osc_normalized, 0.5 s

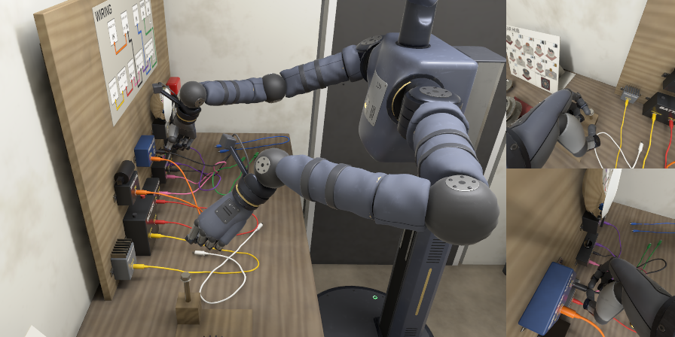R 693 -81 187, 41 39 -83, 1 -91 -42, 0, tips 17 37 107, 19 53 108, 7 44 70, -10 40 62, -21 40 55. L 521 339 231, 26 -47 -84, -69 -70 17, 10, tips 17 -29 106, 17 -65 108, 7 -43 74, -10 -40 66, -21 -39 59. Base. Camera 417 1005 781, 1 -86 -51, -100 -2 1

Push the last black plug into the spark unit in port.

[0.030, 0.010, 0.010, 0.000, 0.000, 0.000, 1.00, -0.004, -0.012, 0.003, -0.004, 0.014, 0.013, 0.001, 0.001, -0.030, 0.001, 0.003, -0.017, -0.005, 0.008, -0.025, 0.000, 0.000, 0.000, 0.000, 0.000, 0.000, 0.78, 0.000, 0.000, 0.000, 0.000, 0.000, 0.000, 0.000, 0.000, 0.000, 0.000, 0.000, 0.000, 0.000, 0.000, 0.000, 0.000, 0.000, 0.000]
